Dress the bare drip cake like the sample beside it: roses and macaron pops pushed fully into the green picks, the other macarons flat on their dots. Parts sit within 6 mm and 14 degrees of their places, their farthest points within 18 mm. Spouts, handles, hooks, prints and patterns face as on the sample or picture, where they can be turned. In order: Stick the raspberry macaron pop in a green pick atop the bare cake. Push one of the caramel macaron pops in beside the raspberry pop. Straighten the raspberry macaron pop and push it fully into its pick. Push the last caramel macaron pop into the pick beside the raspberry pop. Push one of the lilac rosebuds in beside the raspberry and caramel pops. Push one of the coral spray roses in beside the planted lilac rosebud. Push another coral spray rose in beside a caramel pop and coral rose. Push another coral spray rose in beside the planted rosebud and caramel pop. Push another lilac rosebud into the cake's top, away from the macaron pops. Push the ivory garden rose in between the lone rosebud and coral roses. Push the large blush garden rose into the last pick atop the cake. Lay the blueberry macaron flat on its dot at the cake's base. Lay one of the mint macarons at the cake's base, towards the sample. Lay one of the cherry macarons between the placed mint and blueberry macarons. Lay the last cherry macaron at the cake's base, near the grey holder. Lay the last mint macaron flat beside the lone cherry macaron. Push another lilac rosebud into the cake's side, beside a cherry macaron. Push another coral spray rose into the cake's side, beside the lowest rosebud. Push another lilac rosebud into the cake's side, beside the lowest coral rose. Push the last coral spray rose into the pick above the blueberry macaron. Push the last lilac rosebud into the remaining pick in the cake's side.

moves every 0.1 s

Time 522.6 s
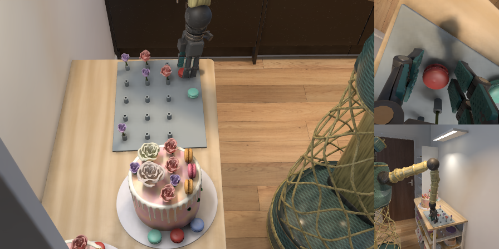C553 R502784526483598495531500405049e526614562

Re500503502
hold
R501498498500500500493
hold
hold
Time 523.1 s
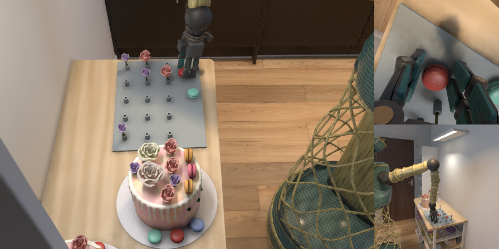C553 R502785526483598495531500405042e526615563

R501500500
hold
hold
R500500500500500500497
hold
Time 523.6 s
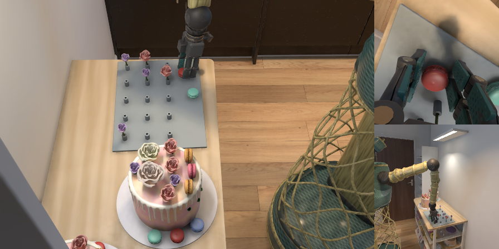C553 R502786526483598494531500405041e526615563

R501500499
hold
hold
hold
R500492500
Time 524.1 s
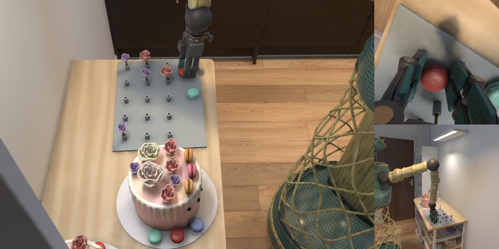C553 R503786526483598494531500405040e526615563

R500483499
R501476494501497500500
R504473486501494500500
R507475470500489500500e496476476
R510482455500485499500e489484470
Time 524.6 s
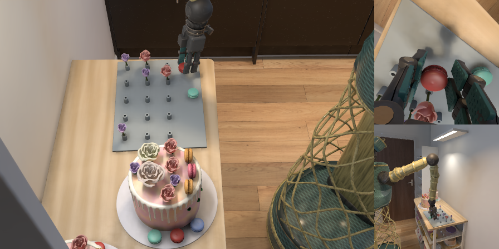C553 R503774520484598493540500408040e526602554

R510490447501483499500e482493466
R510495445501483499500
R510497446500483500500
R509499447499483500500
R506499447499483499500
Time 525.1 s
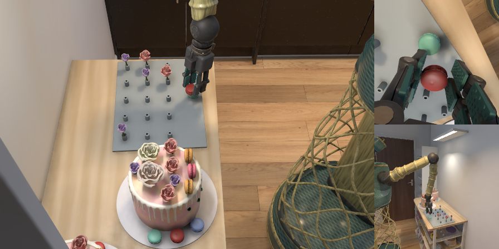C553 R509771490487599490567501426040e515601533

R502499446499483499500e481498448
R498498444500483500500e484497446
R495497444499483500500e488496440
R489497446499483500500e492494436
R484498449499483500500e496494436
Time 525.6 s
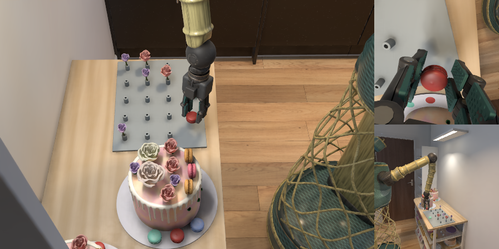C553 R507771460492599487587500451040e507599500

R479499449498483500500e500495437
R477499450498484501500e503496440
R478499455499485501500e505499446
R481501461499487501500
R488506476499492500500
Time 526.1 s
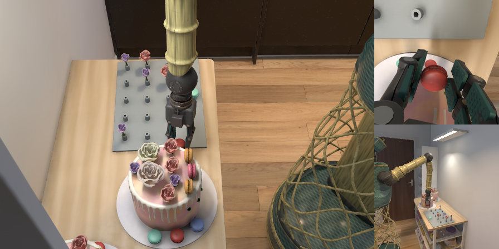C553 R496771434496599484598500478040e509597467

R495511492
R499508500
R500502501
R501499500500500501500
hold
